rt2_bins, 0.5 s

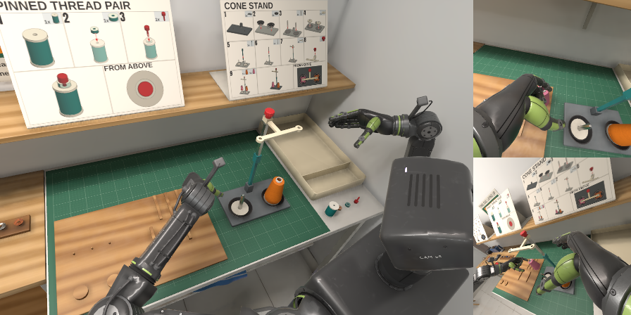R 358 -284 1183, 16 89 -42, 98 -18 0, 96, tips 15 -12 123, 21 106 124, 4 106 125, -13 107 122, -28 104 102. L 507 78 969, 6 -66 -75, -96 -24 13, 49, tips 15 -3 125, 15 -91 126, 7 -43 74, -10 -40 66, -21 -39 60. Base. Camera 43 415 1681, 53 -48 -70, -56 -81 14

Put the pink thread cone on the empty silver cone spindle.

0 128 129 128 128 128 128 0 128 128 128 128 128 128 128 128 128 128 128 128 128 128 128 162 195 101 113 102 125 125 128 128 128 128 128 128 128 128 128 128 128 128 128 128 128 128 128 128
